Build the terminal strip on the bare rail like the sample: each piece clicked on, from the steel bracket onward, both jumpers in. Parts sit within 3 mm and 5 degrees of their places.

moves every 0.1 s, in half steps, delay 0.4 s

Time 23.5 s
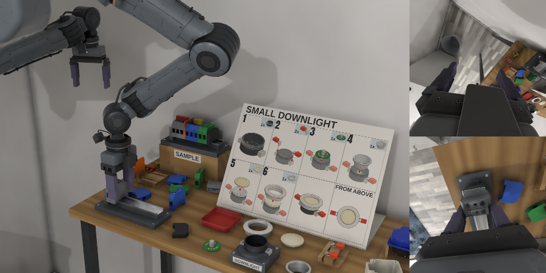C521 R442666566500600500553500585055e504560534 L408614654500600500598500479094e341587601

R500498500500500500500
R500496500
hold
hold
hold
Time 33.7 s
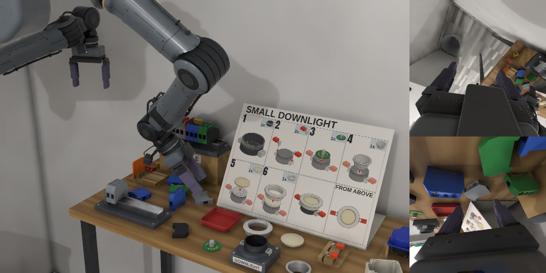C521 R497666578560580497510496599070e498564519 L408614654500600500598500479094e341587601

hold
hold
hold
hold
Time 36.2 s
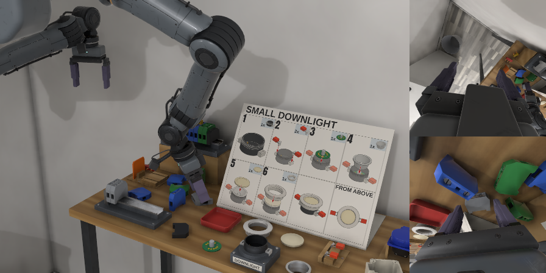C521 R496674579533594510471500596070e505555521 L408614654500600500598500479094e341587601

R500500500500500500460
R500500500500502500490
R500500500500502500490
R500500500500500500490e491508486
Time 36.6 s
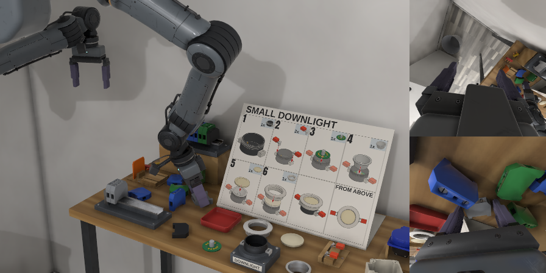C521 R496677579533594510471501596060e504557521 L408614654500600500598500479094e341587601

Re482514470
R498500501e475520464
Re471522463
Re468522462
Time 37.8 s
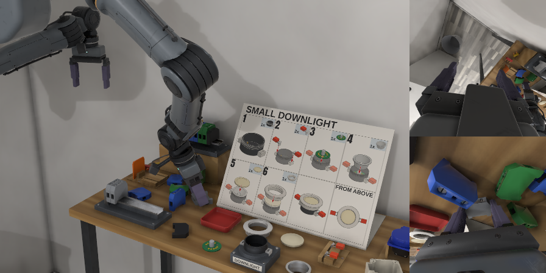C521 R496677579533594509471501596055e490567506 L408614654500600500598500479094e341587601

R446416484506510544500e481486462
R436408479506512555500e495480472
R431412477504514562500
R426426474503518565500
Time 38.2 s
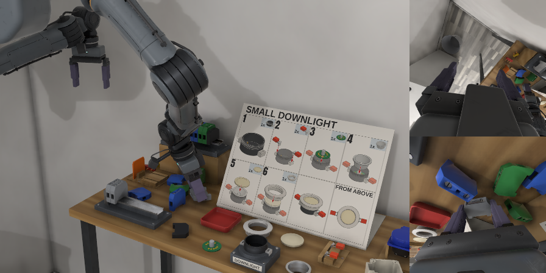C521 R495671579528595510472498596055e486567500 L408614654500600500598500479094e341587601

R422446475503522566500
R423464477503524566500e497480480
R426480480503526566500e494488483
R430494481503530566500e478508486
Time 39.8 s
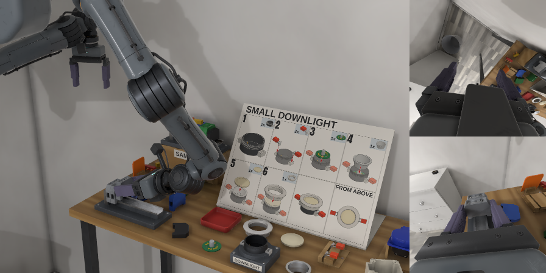C521 R444660565421534551554500584055e475574497 L408614654500600500598500479094e341587601

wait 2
R498506501
R496512501
R497512503
R499512503
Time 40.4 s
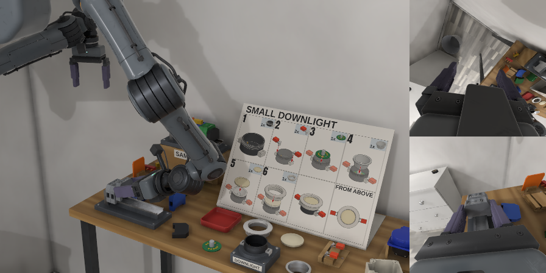C521 R444660565421534550554500584055e474574496 L408614654500600500598500479094e341587601

R500516500
R500518500499500498500
R502518499
R502522499
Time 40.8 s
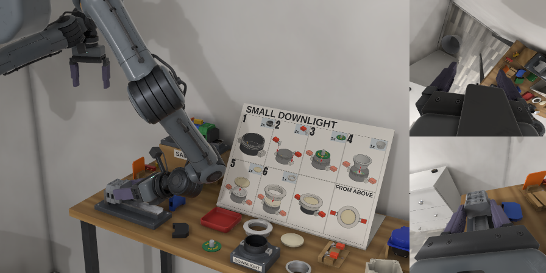C521 R443663565421534550554500584055e474575498 L408614654500600500598500479094e341587601

R502522499
hold
hold
R502508499499500496500
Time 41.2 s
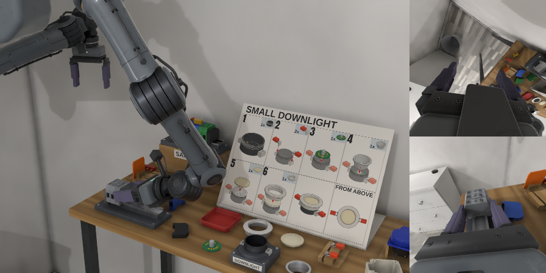C521 R443664565420533550553500585055e475576500 L408614654500600500598500479094e341587601

R500498500499500498500
R500496500500500500500
hold
hold
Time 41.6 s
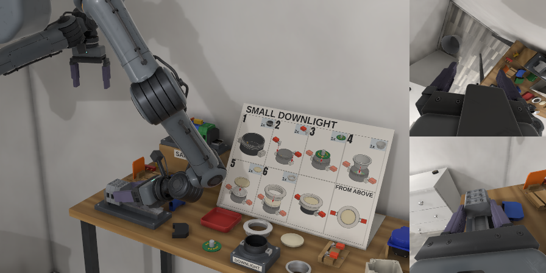C521 R443664565420532551553500585055e475576501 L408614654500600500598500479094e341587601

hold
R500496500501500502515
hold
hold
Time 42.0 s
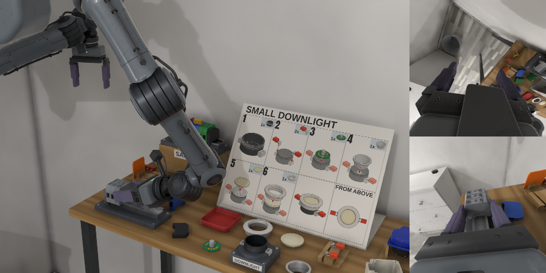C521 R443664565420533550553500585055e475576500 L408614654500600500598500479094e341587601

hold
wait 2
R502498499
R502482499
R501464502499498498493
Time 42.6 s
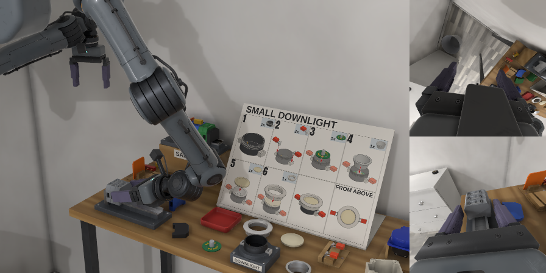C521 R443663565420532551553500585070e475576500 L408614654500600500598500479094e341587601

R497442516502482493500
R495424535506462487482e549466509
R497428554510446480500e582466551
R497444562512436473471e599466589
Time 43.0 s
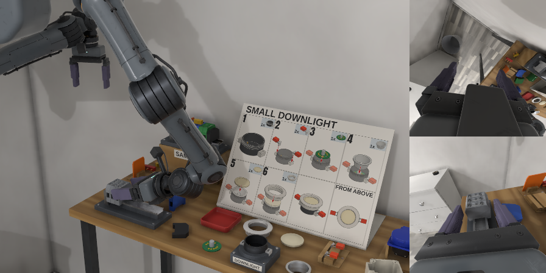C521 R443660565420532550553500585070e475575499 L408614654500600500598500479094e341587601

R498462564513434468500e594468612
R502478563515438463490e568480616
R506492561518444458500e545488609
R508500561517448456492e523500602
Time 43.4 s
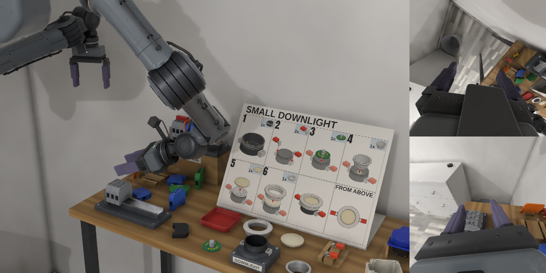C521 R442646574412541525523490597049e485568501 L408614654500600500598500479094e341587601

R509510565520450451500e515500602
R509520571523452448496e513492608
R512530574525456447500e506488606
R513538576526460445500e494492603
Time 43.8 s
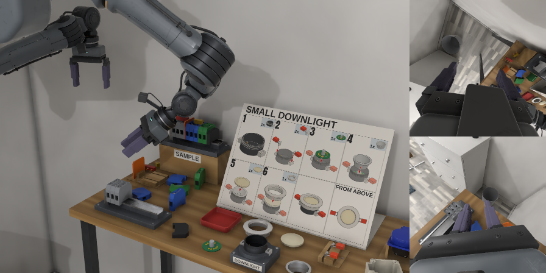C521 R443642588424565492473480594025e500563526 L408614654500600500598500479094e341587601

R513548576528464444500e477508590
R513552571527466449500e464524569
R510542554522474459500
R506528536514484472497
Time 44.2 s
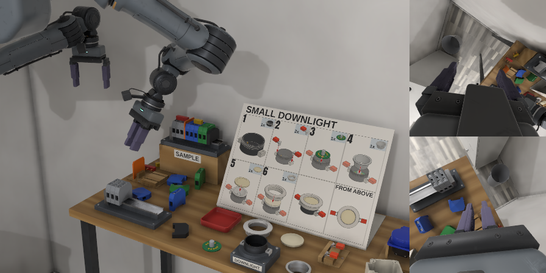C521 R445647604460591485435484574020e503562549 L408614654500600500598500479094e341587601

R504514518508492485497
R500504506503498495497
R499502498500500500497
R499500498501500502497
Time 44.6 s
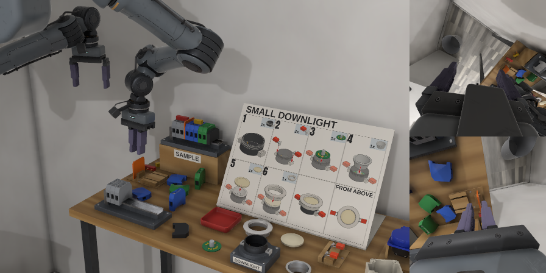C521 R447657618496600498417498555020e496566565 L408614654500600500598500479094e341587601

hold
R500500500500502500500
hold
hold
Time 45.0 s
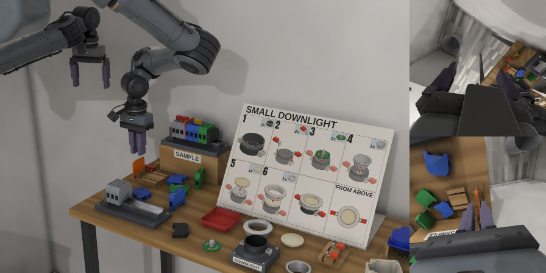C521 R448658619500600500415500553017e494567567 L408614654500600500598500479094e341587601

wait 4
R500518500
R500534500
R497532499
R500520500500500500483
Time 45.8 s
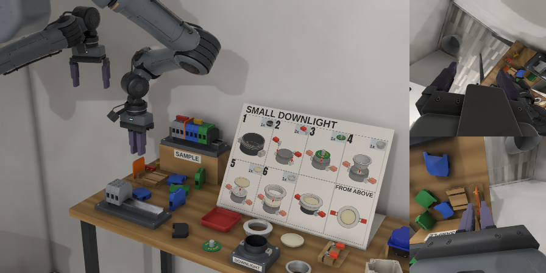C521 R448658619500600500416500554017e495567566 L408614654500600500598500479094e341587601

R500510500
hold
hold
hold
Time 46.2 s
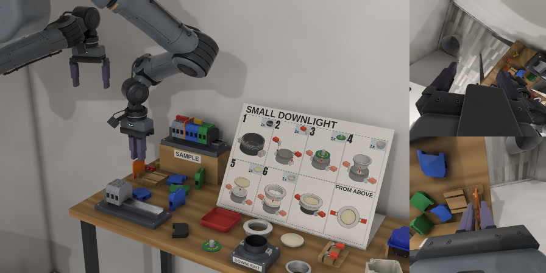C521 R447663619500600500416500554017e493569566 L408614654500600500598500479094e341587601

hold
R502498499
R501486497
R501470491
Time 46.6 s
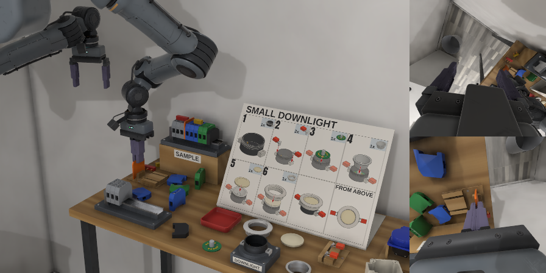C521 R447664619500600500416500554003e493570566 L408614654500600500598500479094e341587601

R502450468
R504434442e537466473
R502428425e549446475
R502430417e551434477
R502440406e545440464
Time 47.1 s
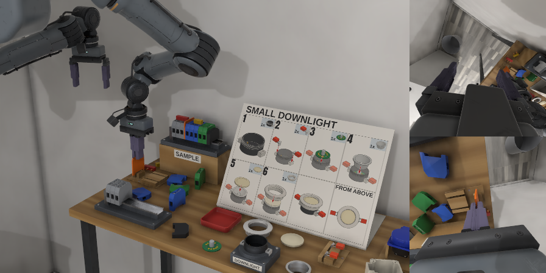C521 R447659617500600500416500554003e494568565 L408614654500600500598500479094e341587601

R503454396e537450447
R503474389
R504494391
R502518394
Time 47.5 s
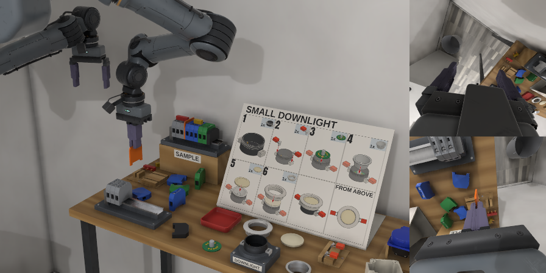C521 R448644600500600501416500554003e504557559 L408614654500600500598500479094e341587601

R501536401
R495550428
R489558461
R486550490
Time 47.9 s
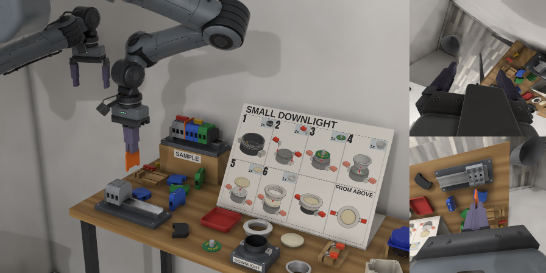C521 R449640576500600500416500554003e511547546 L408614654500600500598500479094e341587601

R488534502
R493516504
hold
hold
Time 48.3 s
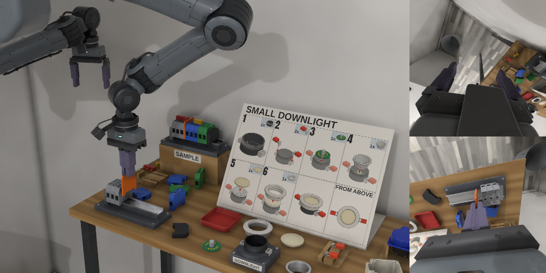C521 R447651563500600499416500554003e512545535 L408614654500600500598500479094e341587601

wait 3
R499504503499500498500
R496510506
R495512504
R498514501
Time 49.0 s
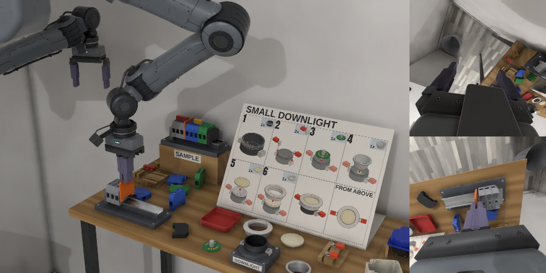C521 R446654563500600500416500554003e511548536 L408614654500600500598500479094e341587601

R502516499
R500516500
R500518500
R502522499
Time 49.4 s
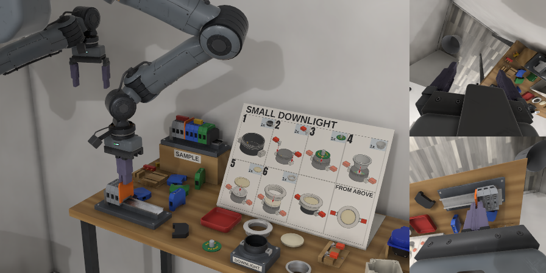C521 R445656564501600499416501554003e510551537 L408614654500600500598500479094e341587601

R502522499499500498500
hold
hold
R500510500500500500500
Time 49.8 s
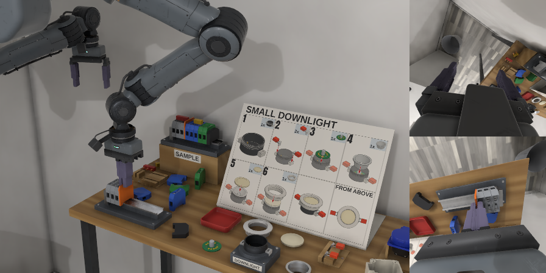C521 R445658564500600499416501554003e509552536 L408614654500600500598500479094e341587601

R500498500
R500496500
hold
hold
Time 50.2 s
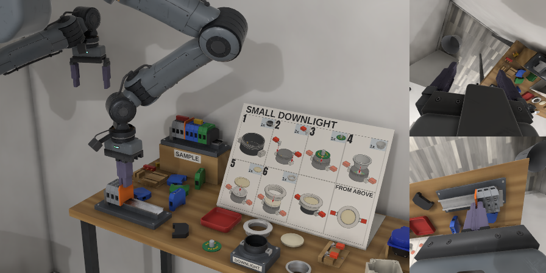C521 R445658564500600499416501554003e509552537 L408614654500600500598500479094e341587601

hold
R500496500500500500515
hold
hold
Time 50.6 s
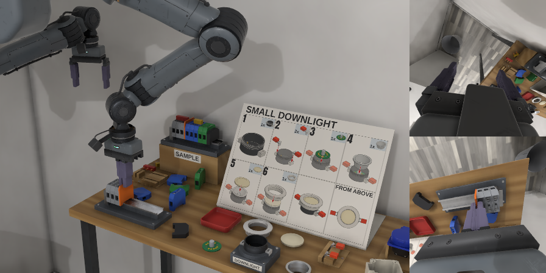C521 R445658564500600499416501554003e509552536 L408614654500600500598500479094e341587601

hold
R503498501500500500503
R504488501501494502500
R515478501499482503516
R539482504500456506500
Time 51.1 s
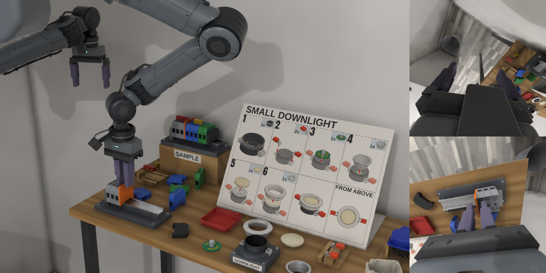C521 R445657564500600499416501554018e509551536 L408614654500600500598500479094e341587601

R559492508502428512519
R574500507507414515500
R577506508511410513514
R575514509518410511500
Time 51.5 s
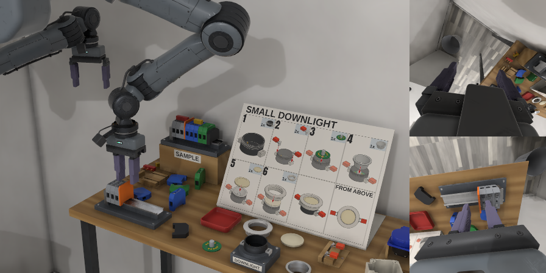C521 R448654564499600499410499544037e511548536 L408614654500600500598500479094e341587601

R573520511525412511505
R571524510527414506500
R565526512530422503500
R547522508523442501500
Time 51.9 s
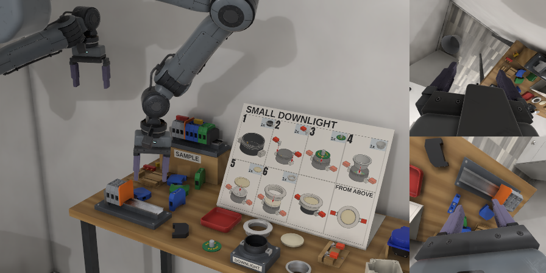C521 R464655566489599501402489481065e515534531 L408614654500600500598500479094e341587601

R529514505516464499500
R512508504508482499500
hold
hold
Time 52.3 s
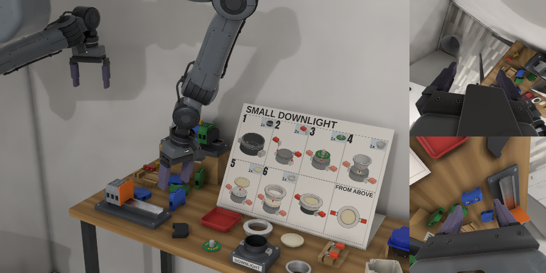C521 R479660569481597512432496427070e516527528 L408614654500600500598500479094e341587601

hold
hold
hold
hold
hold
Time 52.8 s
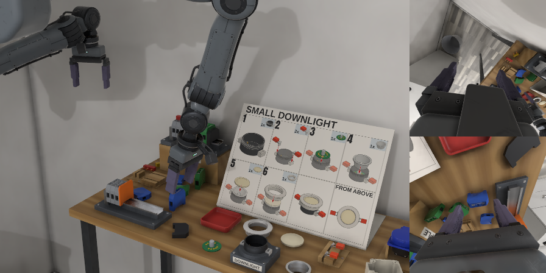C521 R481661569479597515441500419070e516528528 L408614654500600500598500479094e341587601

hold
R500520500
R500542500
R497550499
R499546498
R502534499502500499500
R503520501
R500510500
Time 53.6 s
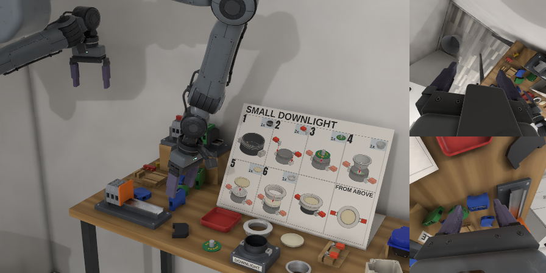C521 R481666569479597515441500419070e515532529 L408614654500600500598500479094e341587601

hold
hold
R502500499500500500460
R502500499500500500460
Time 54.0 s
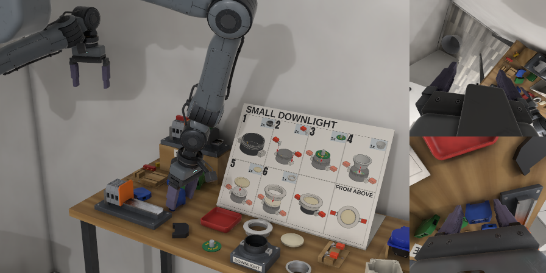C521 R481674569479597516441500419070e514538530 L408614654500600500598500479094e341587601

R500500500500500500460
hold
hold
R500500500500500500460
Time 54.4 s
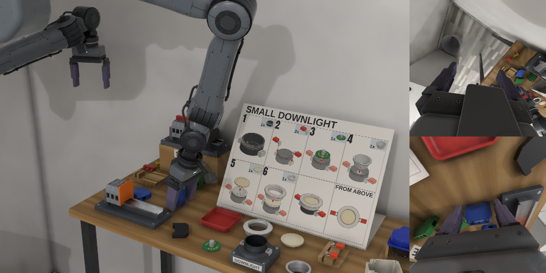C521 R481674569479597516441500419070e514539530 L408614654500600500598500479094e341587601

R500498500500500500490
R497486499500500500490
R491472497500500500490
R465460491500498500500
